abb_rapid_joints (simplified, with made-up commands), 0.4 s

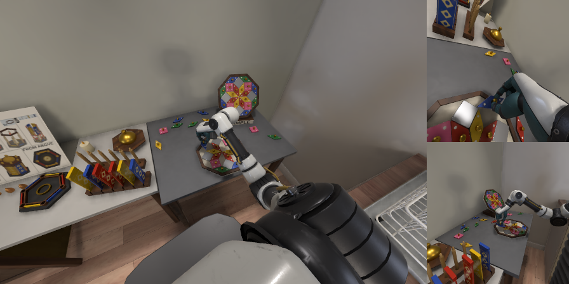R joints 18 24 106 42 -84 -22, 507 -283 863, 3 2 -100, 84 54 3, 2, tips 15 35 124, 16 58 125, 7 45 63, -10 43 56, -22 41 51. Torso joints 337. Base. Camera 78 -48 1433, 53 -37 -76, -55 -84 2
MoveAbsJ [17.6,24.2,106.4,42.3,-83.8,-21.7], v10, fine, tool0;
g_MoveTo 1.6;
Set_thumb [15.0,35.2,124.0];
Set_index [16.0,58.2,125.4];
Set_middle [6.7,45.4,62.7];
Set_ring [-10.1,43.3,55.8];
Set_little [-21.8,41.4,51.2];
Set_torso [336.7];
Set_base [0.0,0.0,0.0];

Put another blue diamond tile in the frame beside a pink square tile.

MoveAbsJ [12.6,30.1,112.7,56.9,-87.1,-32.0], v150, fine, tool0;
g_MoveTo 0.3;
Set_thumb [16.5,42.5,121.9];
Set_index [17.5,50.7,122.6];
Set_middle [6.6,44.5,63.2];
Set_ring [-10.2,43.6,55.5];
Set_little [-21.1,40.6,52.1];
Set_base [0.0,0.1,0.0];
